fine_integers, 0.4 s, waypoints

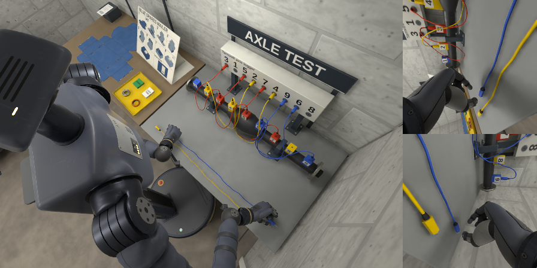R 425 -393 44, 30 -68 -67, 92 40 0, 12, tips 15 28 124, 15 66 125, 6 43 74, -10 40 66, -21 39 59. L 211 214 43, -19 71 -67, -97 -26 0, 12, tips 15 -28 125, 15 -66 126, 6 -43 74, -10 -40 66, -21 -39 60. Base. Camera 270 -334 1027, 7 42 -91, 88 -46 -14
42458,-39331,4411,12992,19935,-5801,1180,1521,2767,12441,1496,6568,12504,629,4327,7408,-997,4005,6566,-2122,3893,5930,21097,21367,4291,-19799,15177,8760,1169,1506,-2781,12481,1515,-6574,12574,646,-4326,7384,-978,-3989,6586,-2108,-3874,5973,0,0,0

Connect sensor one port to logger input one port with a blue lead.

42402,-39395,3816,13001,19914,-5826,1134,1574,2745,12430,1568,6634,12591,617,4348,7427,-1004,4000,6541,-2091,3897,5932,21132,21586,3790,-19729,15210,8774,1167,1579,-2802,12403,1476,-6631,12604,642,-4320,7387,-985,-3983,6570,-2092,-3963,5890,-3,0,-3
